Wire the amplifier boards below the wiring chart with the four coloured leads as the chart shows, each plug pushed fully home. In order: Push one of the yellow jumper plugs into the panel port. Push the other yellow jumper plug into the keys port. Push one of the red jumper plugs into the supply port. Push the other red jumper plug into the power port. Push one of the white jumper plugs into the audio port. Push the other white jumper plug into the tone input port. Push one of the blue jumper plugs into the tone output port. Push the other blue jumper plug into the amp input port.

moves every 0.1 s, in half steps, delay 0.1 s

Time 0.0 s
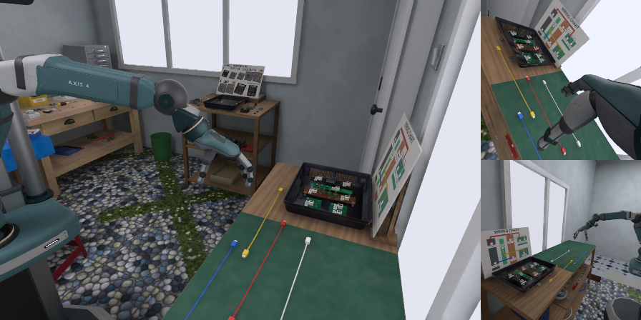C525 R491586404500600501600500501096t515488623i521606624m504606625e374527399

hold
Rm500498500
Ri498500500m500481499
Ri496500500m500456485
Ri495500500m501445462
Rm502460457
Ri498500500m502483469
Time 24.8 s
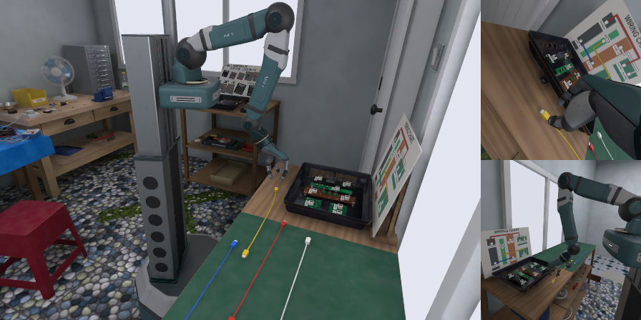C525 R540632494497598483599500485015t515525625i515568626m506544575e531493496

R504534493487484502500
R501542493487486502500
R500536494
R500524497
hold
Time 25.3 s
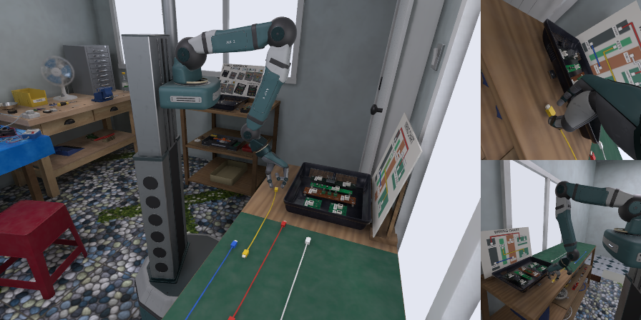C525 R540640492498597474600500495015t515525625i515568626m506544575e533502495

R500502500
hold
hold
R499506499t500506500i500495500
R496510499
R496508499t500506500i500494500
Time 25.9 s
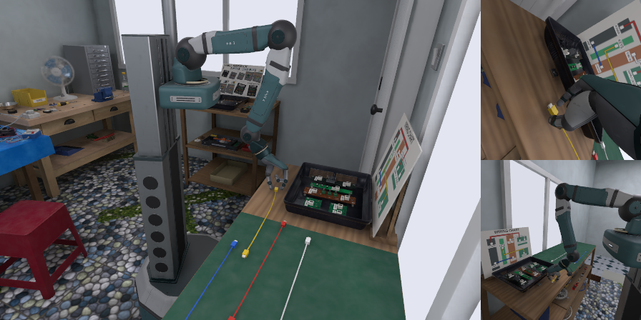C525 R540642492498597474600500494010t515529625i515565626m506544575e534505494

Rt500505500i500494500
Rt500505500i500494500
Rt500505500i501494500
Rt500501499i500497499
Rt501503498i501495498m500500498
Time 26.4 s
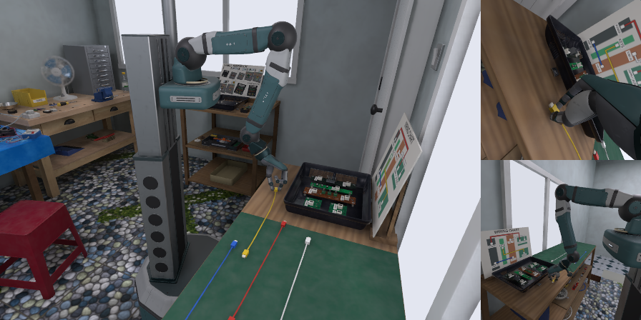C525 R540642492498597474600500494003t515534625i516559626m506544575e534505494

R500500500503502500500m500500497
R499500499510514498500t501506499i501495499m500500497
R497500497518526496500m500500497
R497498497523534494500
R494500497527538493500
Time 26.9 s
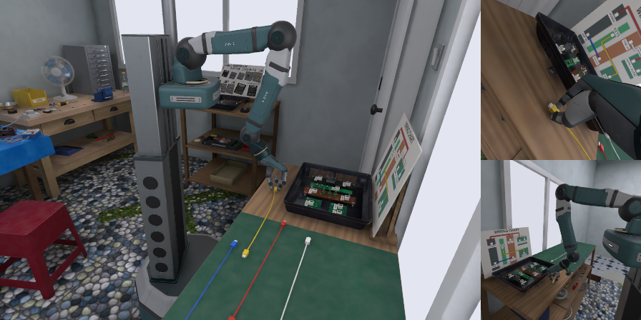C525 R539642492498599486597499477002t515534625i516558626m506544570e533505493

R494500497525540491500
R494500494525540488500
R494500494524540487500
R493502493524540487500
R493502493522540483500
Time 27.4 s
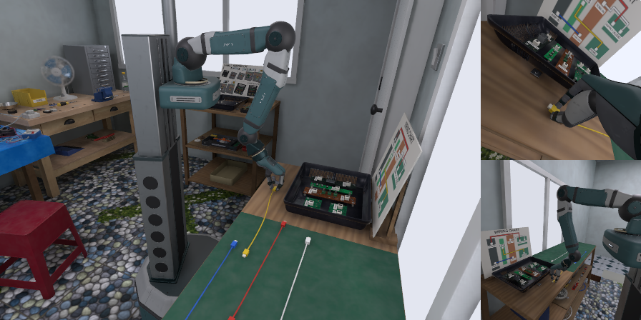C525 R538642492507599510581500442002t515534625i516558626m506544570e532506489

R491502494521540481500
R490504496521538479500
R489504494519538477500
R489504494518536473500
R489504494517534471500
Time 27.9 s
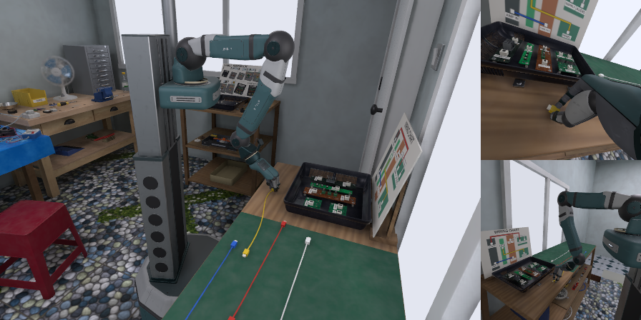C525 R537643491534592522555499417002t515534625i516558626m506544570e531515485

R487504496517534469500
R487506496515532464500
R489506497514528463500
R489508497512526462500
R490508499511522463500
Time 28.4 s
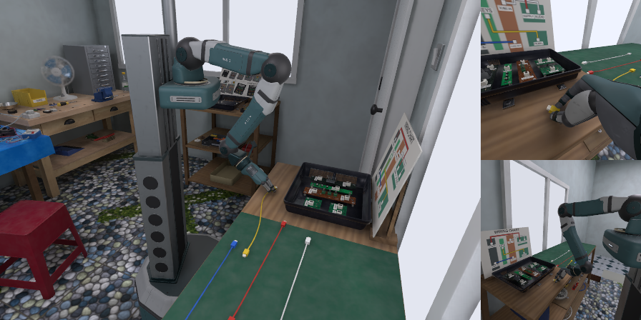C525 R535643490567572520529500404002t516534625i516558626m506544570e529532483

R493506499508516469500
R496504499504508482500
hold
hold
hold
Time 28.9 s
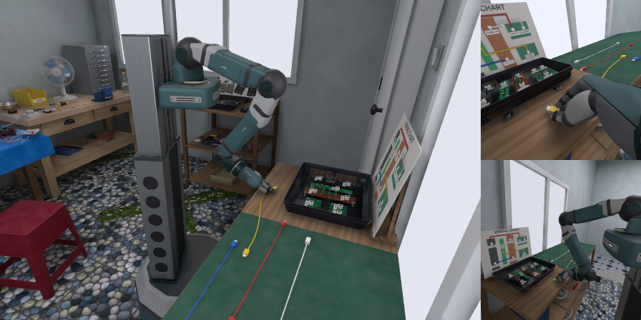C525 R534643490578560517521500402002t516534625i516558626m506544570e527540483

R501474499497496509500t500509497i501491497m500500499
R504448496493492518500t501513496i502487495m500500497
R514434488489486526500t501512497i502488496
R524428478485482533500t501513496i502487496m500500497
R534430468482478538500t501515495i502486495m500500497
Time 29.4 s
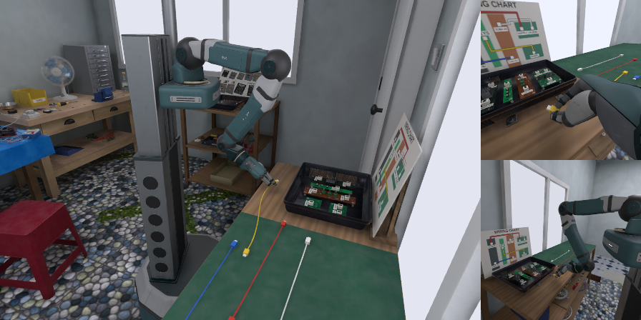C525 R537630487564575518531497405001t515535625i516558626m506544567e529517481

R538438461482474538500t501513496i502487496m500500497
R539448460481472537500t501514496i502486495m500500497
R540458458481470534500t502515495i503484494m500501498
R543474456478468531500
R545488454476466527500
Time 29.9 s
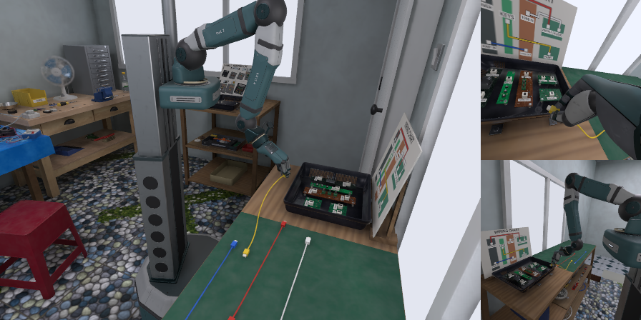C525 R545619477534593515554494416001t515535625i516558626m506545563e522488483

R545496454476466527500m500500499
R546498453475464526500
R546504450475464523500
R547514448476466522500
R546534450478470517500
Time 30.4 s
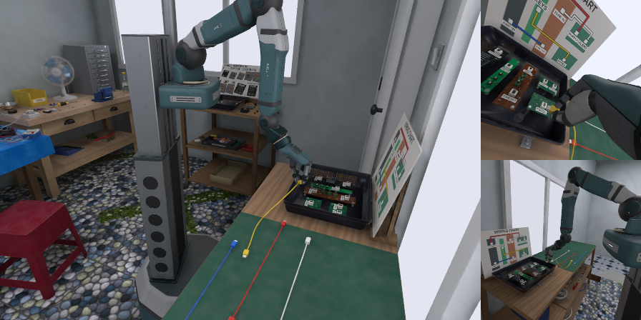C525 R558620462506600497582493443001t516535625i517558626m507545562e519482483

R540550456480476512500
R527550473489486506500
R510540490
R501522499
Rt502513496i501487495
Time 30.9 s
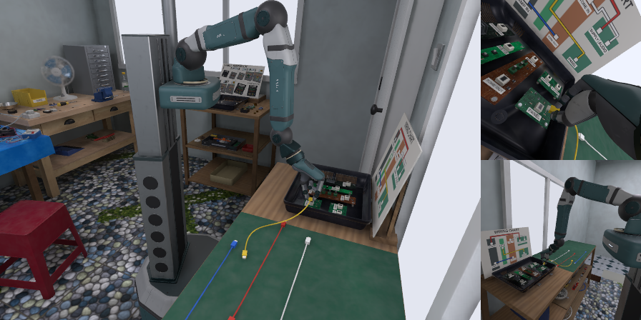C525 R564631455501599489589494454001t516535625i517558626m507545562e523493480

Rt502509498i500491497
Rt502507498i500492498m500500501
hold
hold
R497506492501502501500t500508497i501492497m500500501
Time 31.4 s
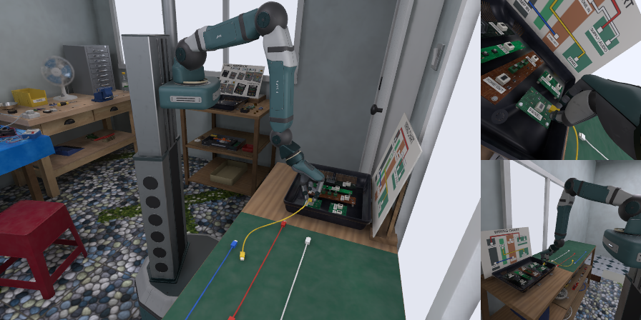C525 R564631456501599489588494454002t517535625i516558626m507545563e523493480

R496514485503502506500
R498522490
R501522501
R504514510500498500500
R506504511500496500500
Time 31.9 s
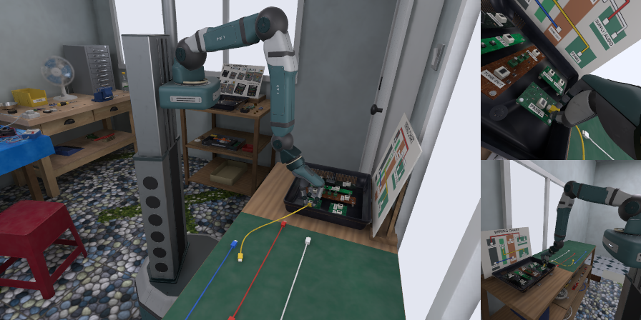C525 R564635454499599490588496453002t517535624i516558626m507545564e523497479

R507492515500496500500
R510484518500496500500t500507499m500499501
R510486521500494500500
R510490521500494500500
R507490515
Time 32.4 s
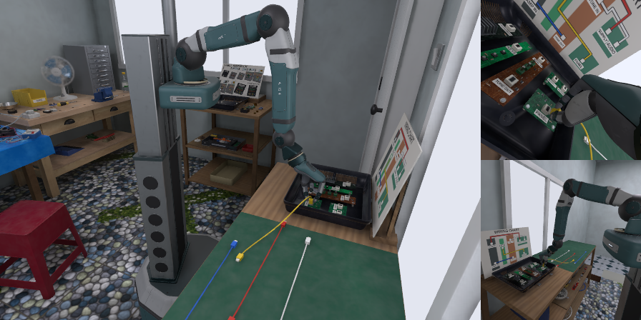C525 R566633459499599489591496458002t515534625i516558626m507544565e525494482

R502486507
R497486500
R494490494500502500500
hold
R499498499
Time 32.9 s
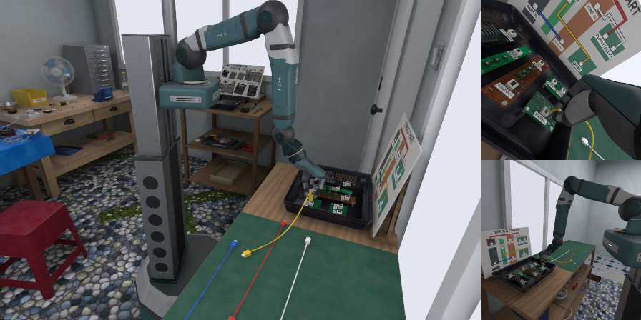C525 R566630459499599490590496457002t516534625i516558626m507544565e524492483

hold
hold
R504504507500498500500t501508497i501493498
R507508513500496500500i501494498m500500501
R507510510499496501500t501507498
R504508501t501506498m500500502
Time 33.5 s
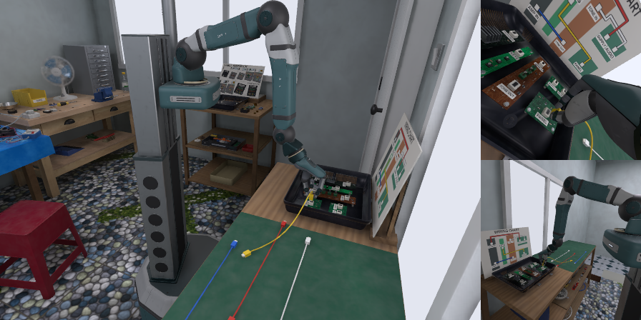C525 R567631461499599490591496459001t516535625i516558626m507544565e525493484

R503506503t500505499i501494499
R503504506
R503504506500500500500m500500501
R500502503t501506498i501494498
Rt501507498
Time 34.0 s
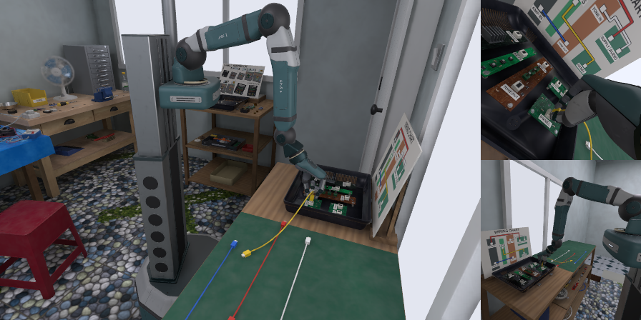C525 R568632462499599490591497460002t515534625i516558626m507544567e526494484

Rt501508498i501493498m500500499
Rt501506498i501495498
R500502500t501507498i501493498m500500501
R500506500t502512496i502487495m500500501
R497512500t502518494i503481493m500500499
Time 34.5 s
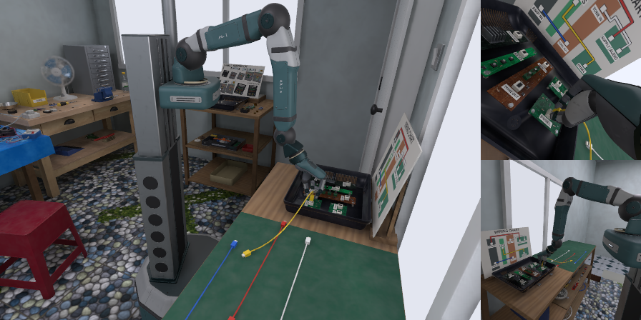C525 R567632462499599490591497460001t515535624i516558626m507544568e526494484

R497516500t503522491i504477490m500500497
R497516500500500500500t503526489i505474488
R496516499t504528487i506470485m500500497
R496514499t504531486i506467483m500501498
R496514501t505534483i508464480
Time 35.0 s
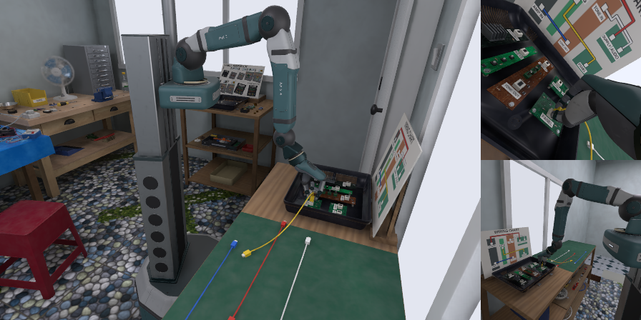C525 R567634462500599489591496460000t516537624i516558626m507544564e526496484

R496512501t504536481i508463478
R496514499m500500499
R496516499
R496516499
R496516499
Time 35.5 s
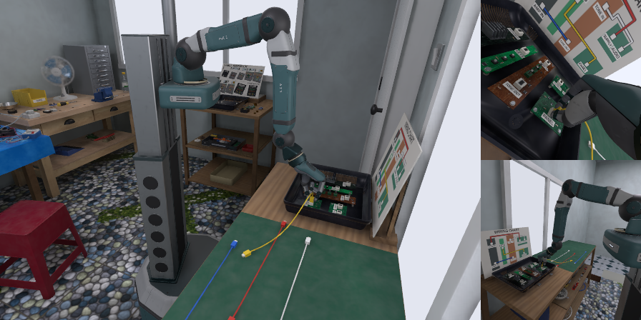C525 R567635462500599489591495460000t516537624i516558626m507545563e526497484

hold
R496516499
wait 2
R499506499t502519493i504480492
R496510499t500499500i500499500
Rt500498500i499502500
R496506499t499496500i496504500
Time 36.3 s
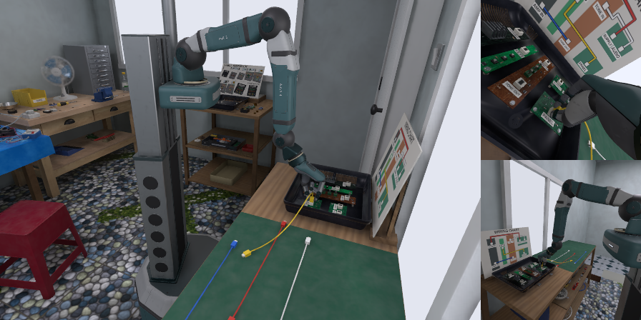C525 R567635462500599489591496460001t517536624i519560627m507545563e526497483

Rt499490500i498508499m500499503
R497494500t499490500i498509498
R500474500i498506499m500499507
R500452497500500500500t500497500m500499507
R489430489500504500500i500499500m499500506
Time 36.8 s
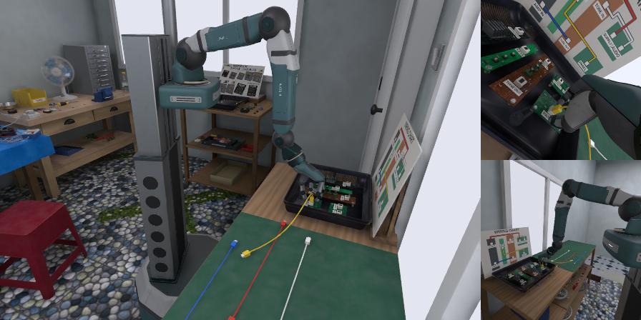C525 R567632461499599489591496459016t515525624i515569625m507543568e525492484

R471422472500508500500m499500502
R447442448500514503500m500500502
R424472426500520503500i500499500m500500502
R413490415500524503500
R410496412500526503500m500501502
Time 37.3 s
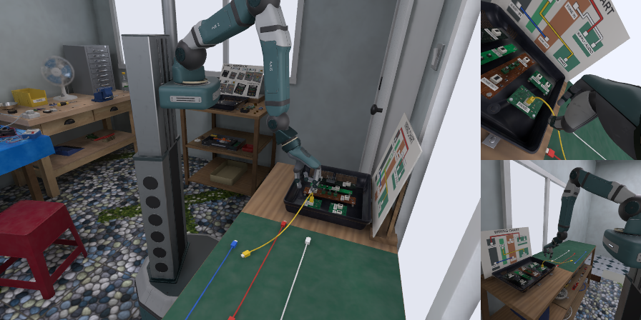C525 R553618449497599489585497448016t515525624i515569625m506543573e513479477

R410498412501526504500
R408498411501526504500
R407496409500526503500
R408498411500524503500
R408502411499524504500
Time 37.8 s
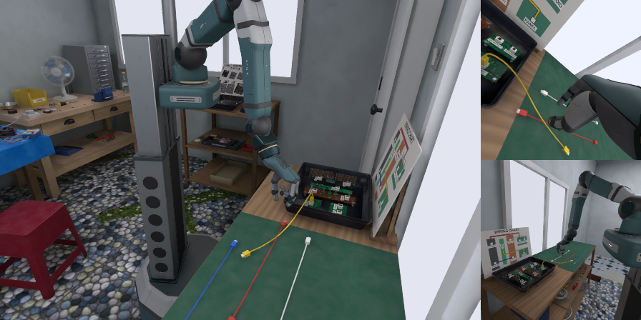C525 R530617425491599492570500428016t515525624i515569625m506544574e498479464

R408510414499522504500
R420532425499518504500
R436552440499514504500
R454552458497508503500
R471540475
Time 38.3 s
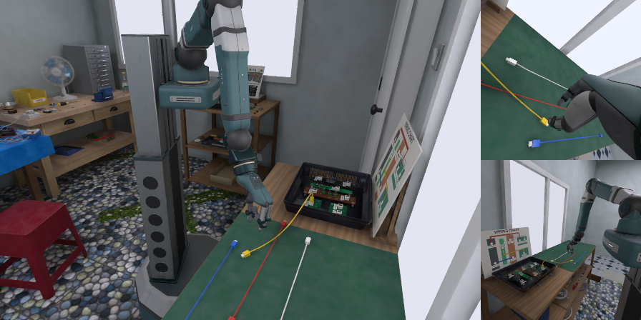C525 R510625406487599493557502418016t515525624i515569625m506544574e487488453

R486522489
hold
R499500499500500500500
hold
hold
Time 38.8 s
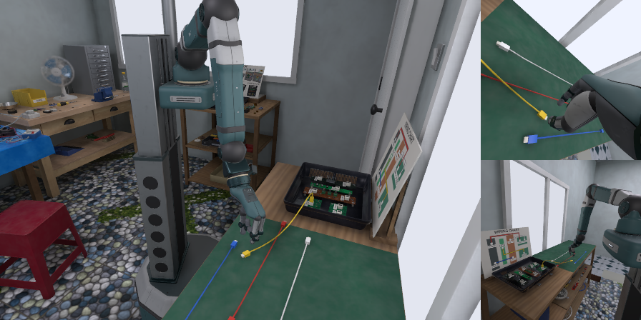C525 R507629404486599492556502417016t515525624i515569625m506544574e486491452

R501518501497494503500
R503536500492488506500
R503548500492488506500
R503550500494490506500
R500542500
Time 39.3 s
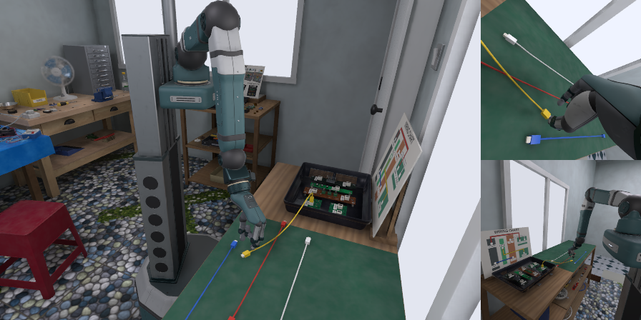C525 R508635403484598487561500421016t515525624i515569625m506544574e487497450

R500526500
R500512500
hold
hold
hold
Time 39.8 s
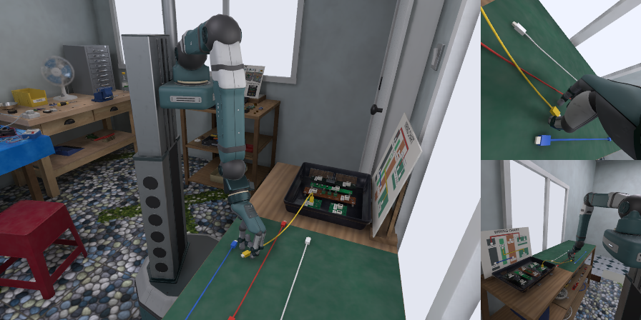C525 R508642403483597486563500422016t515525624i515569625m506544574e488504449

R499502501t500504500i500496500
R497504503
Ri500496500
Rt499503500i500496500
Ri500496500
Rt500503500i501496500
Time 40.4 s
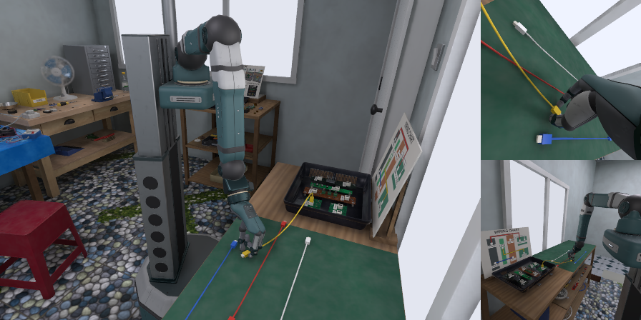C525 R507642404483597486563500422008t515530624i515563625m506544574e488504448

Rt500503500i500496500
Rt500503500i500496500
Rt500503500i500496500
Rt500503500
Rt500502500i500497499m500500499
Rm500500497
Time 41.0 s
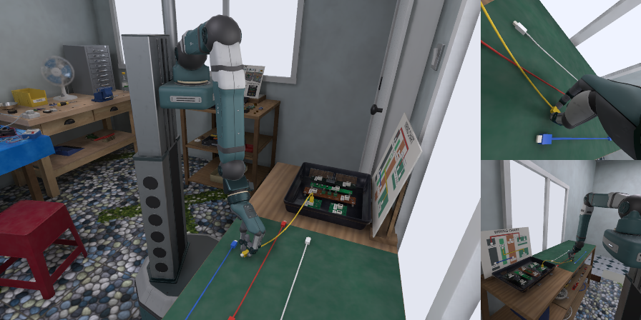C525 R507642404483597486563500422003t515533624i516558626m506544575e488504449

Rt501504499i501495499
Ri501496499m500500497
Rm500500497
hold
R501500499494492506500
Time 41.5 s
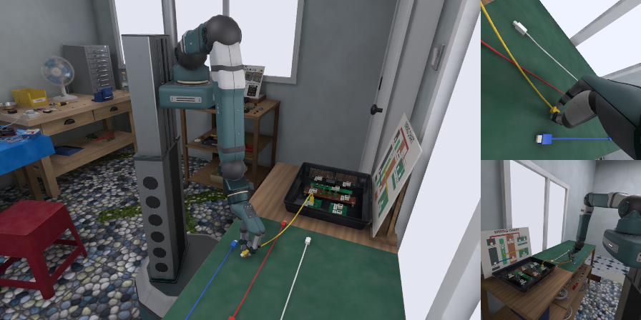C525 R507642404483597486563500422003t515533624i516558626m507544570e488504448

R504500499489480511500
R506502500485472516500
R507502501480468520500
R507502501476468519500
R507504501475470517500
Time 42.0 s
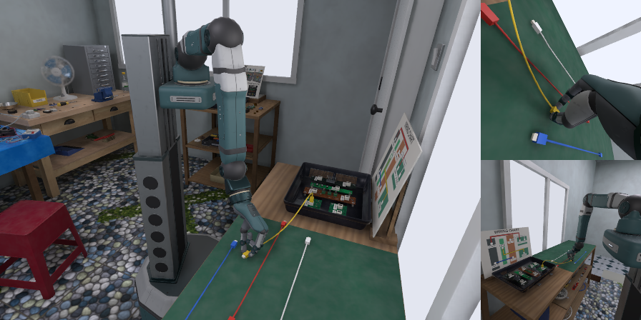C525 R508642403475591468579500438003t515533624i516558626m507544569e490506449

R506504503473470519500
R504506504472472517500
R504506504468474516500
R504506504466476515500
R504506504468480513500
